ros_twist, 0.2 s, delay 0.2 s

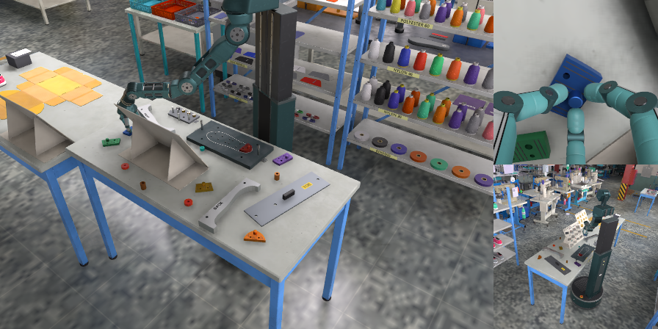R 540 -319 29, 0 0 -100, -48 88 0, 21, tips 0 -18 152, 16 9 152, -16 9 152. Base. Camera 946 1530 1204, -40 -67 -62, -86 51 -1

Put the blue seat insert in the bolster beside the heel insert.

twist: {linear: {x: 0.000, y: 0.000, z: 0.000}, angular: {x: 0.00, y: 0.00, z: 0.00}}
gripper: {position: 0.009}
thumb: {thumb_x: 0.000, thumb_y: 0.011, thumb_z: 0.000}
index: {index_x: -0.013, index_y: -0.006, index_z: 0.000}
middle: {middle_x: 0.009, middle_y: -0.005, middle_z: 0.000}
cmd_vel: {linear: {x: 0.000, y: 0.000}, angular: {z: 0.00}}
